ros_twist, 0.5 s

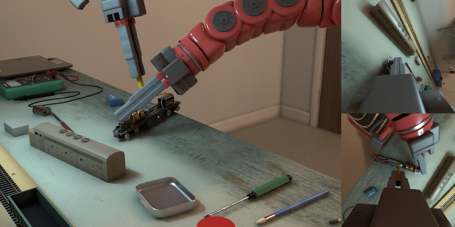R 584 -247 955, -9 22 -97, 82 57 5, 10. L 654 -185 899, 79 -23 -57, 44 -44 78, 0. Camera 991 447 1140, -54 -78 -32, -82 58 -3

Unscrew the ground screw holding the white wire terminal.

right_twist: {linear: {x: 0.004, y: -0.007, z: -0.003}, angular: {x: 0.09, y: 0.04, z: 0.00}}
right_gripper: {position: 0.001}
left_twist: {linear: {x: 0.000, y: 0.000, z: 0.000}, angular: {x: 0.00, y: 0.00, z: 0.00}}
left_gripper: {position: 0.000}
